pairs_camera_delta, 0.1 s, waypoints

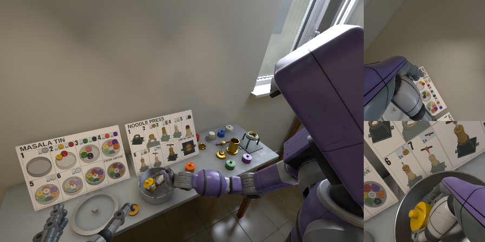R -160 320 855, -85 51 13, -1 -26 97, 37, tips 16 13 125, 15 83 125, 6 45 62, -10 43 56. L -154 156 289, -1 -39 92, 100 -4 0, 96, tips 15 12 123, 21 -106 124, 4 -106 125, -13 -107 122. Base. Camera 1631, 6 -83 -55

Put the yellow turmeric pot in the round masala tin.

R: position x=+0 y=+0 z=+0 rotation rx=+0.2 ry=+0.1 rz=-0.3 grip=-15 thumb thumb_x=+1 thumb_y=+12 thumb_z=-1 index index_x=+1 index_y=-11 index_z=-1 middle middle_x=+0 middle_y=+0 middle_z=+0 ring ring_x=+0 ring_y=+0 ring_z=+0 | L: position x=+0 y=+0 z=-1 rotation rx=-0.1 ry=-0.1 rz=-0.2 | base forward=+0 left=+0 turn_left=+0.0
